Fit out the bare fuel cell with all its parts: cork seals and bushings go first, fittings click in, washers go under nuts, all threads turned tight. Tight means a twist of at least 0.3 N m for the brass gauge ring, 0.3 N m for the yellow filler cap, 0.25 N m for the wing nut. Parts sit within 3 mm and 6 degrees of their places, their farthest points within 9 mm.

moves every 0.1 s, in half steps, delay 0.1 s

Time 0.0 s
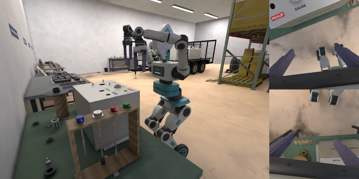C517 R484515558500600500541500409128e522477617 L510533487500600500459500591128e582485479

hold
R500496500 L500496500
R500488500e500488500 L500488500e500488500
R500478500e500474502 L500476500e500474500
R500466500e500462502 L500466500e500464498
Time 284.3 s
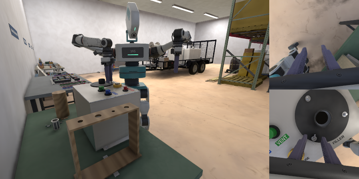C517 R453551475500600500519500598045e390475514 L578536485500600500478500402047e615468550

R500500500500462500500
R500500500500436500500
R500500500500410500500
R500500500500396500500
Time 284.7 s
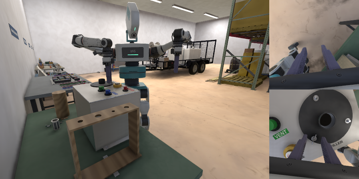C517 R453551475500600500484500599045e389477513 L578536485500600500478500402047e615468550

R500500500500392500500e500506498
R500500500500390500500
R500500500500390500500
R500500500500392500500
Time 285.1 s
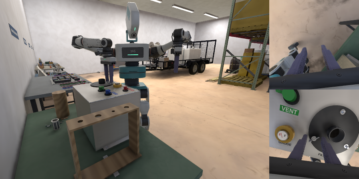C517 R453551475500600500417500556045e389480513 L578536485500600500478500402047e615468550

R500500500500392500500
R500500500500390500500e500506498
R500500500500390500500
R500500500500392500500
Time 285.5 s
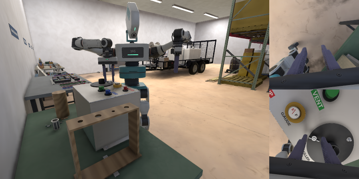C517 R453551475500600500403500477045e388482512 L578536485500600500478500402047e615468550

R498500500500392500500
R500500498500390500500e502506498
R500500500500390500500
R502500500500392500500
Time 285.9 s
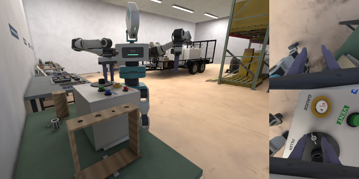C517 R453551475500600500450500413045e388484512 L578536485500600500478500402047e615468550

R500500500500392500500
R500500500500392502500e502504498
R500500500500390500500
R500500500500390500500
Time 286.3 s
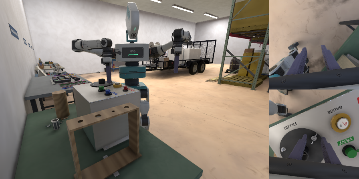C517 R453551475499600499529500404045e388485512 L578536485500600500478500402047e615468550

R500500500500392500500
R500500500500392500500e502502498
R500502500500390502500
R500500500500390500500
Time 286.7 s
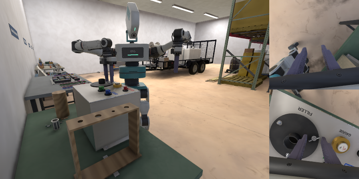C517 R453551475500600499590500456045e388487511 L578536485500600500478500402047e615468550

R500500500500392500500
R500500500500392500500
R500500500500390502500e500500500
R500500500500402500500
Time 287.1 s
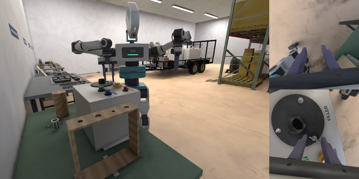C517 R453551475500600500593500536045e388489511 L578536485500600500478500402047e615468550

R500500500500422500500
R500500500500448500500
hold
hold
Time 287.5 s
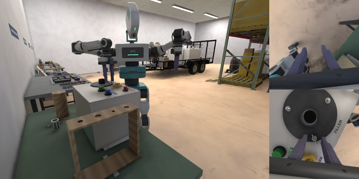C517 R453551475501600500564500576045e387489511 L578536485500600500478500402047e615468550

R500500500500500500500
R500500500500500500460
R500500500500500500460
R500500500500500500460
hold
R500500500500500500466
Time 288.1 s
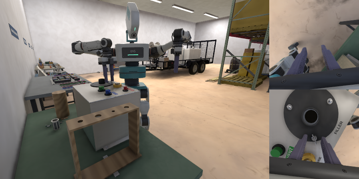C517 R453551475500600500564500577024e388489511 L578536485500600500478500402047e615468550

hold
hold
hold
R500500500500512500500
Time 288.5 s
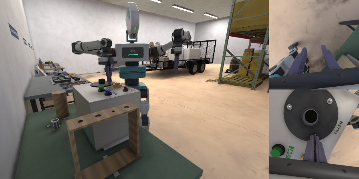C517 R453551475501600500564500577002e388489511 L578536485500600500478500402047e615468550

R500500500500536500500
R500500500500562500500
R500500500500584500500e500490502
R500500500500598500500
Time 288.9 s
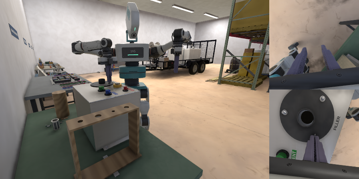C517 R453551475500600500586500551002e388488511 L578536485500600500478500402047e615468550

R500500500500604500500
R500500500500604500500
R500500500500602500500
R500500500500602500500e500488502
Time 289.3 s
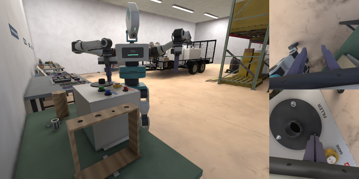C517 R453551475500600499597500477002e388488511 L578536485500600500478500402047e615468550

R500500500500604500500
R500500500500604500500
R500500500500604500500
R500500500500604500500e500490502
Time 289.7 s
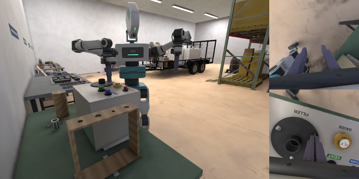C517 R453551475500600500553500415002e388486511 L578536485500600500478500402047e615468550

R500500500500602500500
R500500500500602500500
R500500500500604500500
R500500500500604500500e502488502
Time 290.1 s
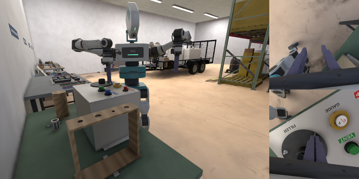C517 R453551475499600500479500402002e388484512 L578536485500600500478500402047e615468550

R500500500500604500500
R500500500500604500500
R500500500500602500500
R500500500500602500500
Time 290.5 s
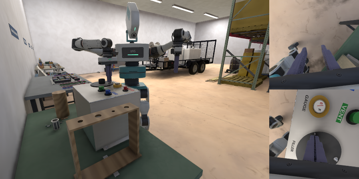C517 R453551475500600500416500445002e388483512 L578536485500600500478500402047e615468550

R500500500500604500500e500486504
R500500500500604500500
R500500500500604500500
R500500500500604500500
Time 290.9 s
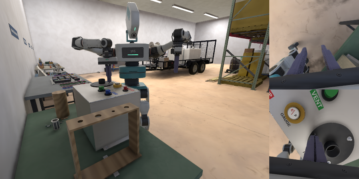C517 R453551475500600500402500519002e388480513 L578536485500600500478500402047e615468550

R500500500500602500500
R500500500500602500500e502486504
R500500500500604500500
R500500500500604500500
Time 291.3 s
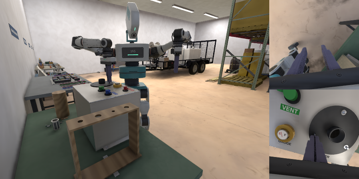C517 R453551475501600500443500582002e389478513 L578536485500600500478500402047e615468550

R500500500500604500500
R500500500500592500500
R500500500500574500500e504486502
R500500500500548500500
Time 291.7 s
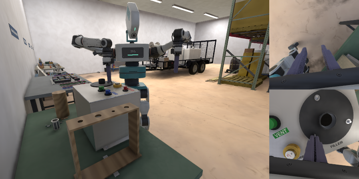C517 R453551475500600500511500599002e389476514 L578536485500600500478500402047e615468550

R500500500500522500500
hold
hold
R498500500500500500540
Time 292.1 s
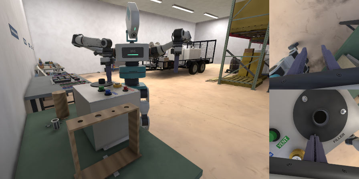C517 R453551475500600500527500596002e389475514 L578536485500600500478500402047e615468550

R498500500500500500540
R500500500500500500540
R500500500500500500528
hold
